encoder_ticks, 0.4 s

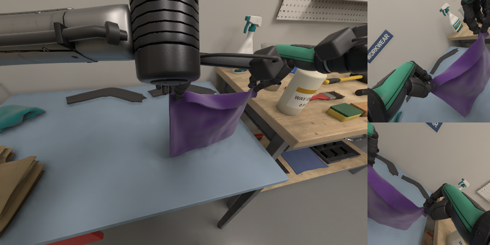R joints 89 102 -52 136 81 -53 37, 469 -296 1056, 35 10 -93, 93 12 36, 0, tips 12 38 125, 21 51 126, 9 54 126, -13 47 121, -28 49 109. L joints 117 18 -81 119 51 -94 80, 465 -82 1053, 36 -1 -93, -90 26 -35, 0, tips 21 -39 124, 21 -56 127, 4 -51 125, -12 -47 121, -27 -49 109. Torso joints 172. Base. Head -14 30. Camera 183 -22 1221, 71 -21 -67, -23 -97 5
3055,3212,1453,3596,2970,1448,2469,0,12,38,125,21,51,126,9,54,126,-13,47,121,-28,49,109,3382,2255,1131,3399,2630,979,2963,0,21,-39,124,21,-56,127,4,-51,125,-12,-47,121,-27,-49,109,172,0,0,2048,1890,2389

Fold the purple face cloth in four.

3012,3173,1431,3586,2914,1440,2503,0,22,83,97,18,25,112,5,40,119,-13,47,122,-28,50,109,3337,2274,1109,3387,2622,1015,2945,0,22,-80,99,18,-27,113,5,-40,118,-12,-47,121,-27,-49,109,172,0,0,2048,1890,2389
